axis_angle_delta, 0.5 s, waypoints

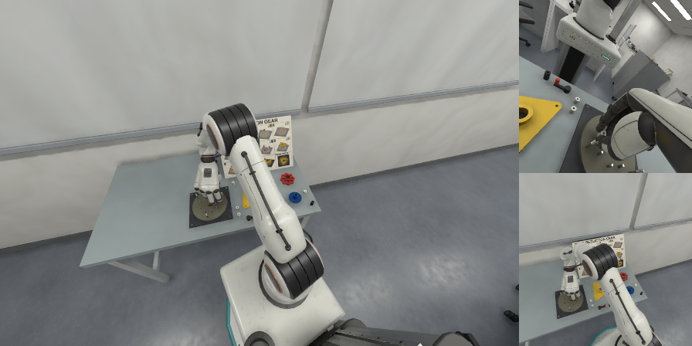R 511 92 58, -6 3 -100, -90 42 7, 2, tips 22 55 176, 34 79 178, 8 78 177, -14 60 79, -31 59 72. Camera 10 121 804, 56 -30 -77, -47 -88 0

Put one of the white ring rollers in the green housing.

position: 0.0 0.0 -1.5; gripper: 0.0; thumb: 0.1 0.8 -0.2; index: -0.1 -0.5 -0.2; middle: 0.0 -0.3 -0.1; ring: 0.0 0.0 0.0; little: 0.1 0.0 0.0
